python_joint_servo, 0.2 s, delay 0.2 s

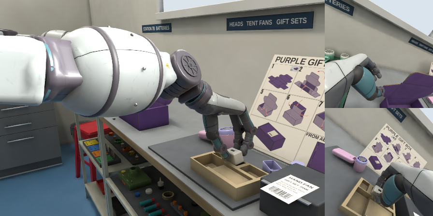R joints 90 82 -71 103 53 -41 36, 738 -562 71, 16 -11 -98, 99 0 16, 21, tips 22 38 153, 30 80 154, 6 79 155. L joints 108 65 -86 105 84 -22 66, 809 201 185, 10 -81 -58, -99 -12 0, 30, tips 22 -33 153, 30 -83 155, 6 -83 154. Torso joints 392. Base. Camera 283 -1086 368, 44 86 -26, 88 -47 -6
right.servo_j([1.569, 1.437, -1.238, 1.804, 0.917, -0.720, 0.628])
right.gripper.move(0.021)
right.move_thumb(0.022, 0.038, 0.153)
right.move_index(0.030, 0.080, 0.154)
right.move_middle(0.006, 0.079, 0.155)
left.servo_j([1.890, 1.136, -1.505, 1.825, 1.471, -0.378, 1.144])
left.gripper.move(0.030)
left.move_thumb(0.022, -0.033, 0.153)
left.move_index(0.030, -0.083, 0.155)
left.move_middle(0.006, -0.083, 0.154)
torso.move(0.392)
base.move(0.000, 0.000, 0.000)

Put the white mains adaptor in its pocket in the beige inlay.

right.servo_j([1.609, 1.377, -1.222, 1.663, 1.247, -0.826, 0.395])
right.gripper.move(0.007)
right.move_thumb(0.022, 0.048, 0.151)
right.move_index(0.030, 0.073, 0.153)
right.move_middle(0.006, 0.074, 0.153)
left.servo_j([1.889, 1.137, -1.505, 1.827, 1.469, -0.376, 1.145])
left.move_index(0.030, -0.084, 0.155)
left.move_middle(0.006, -0.083, 0.155)
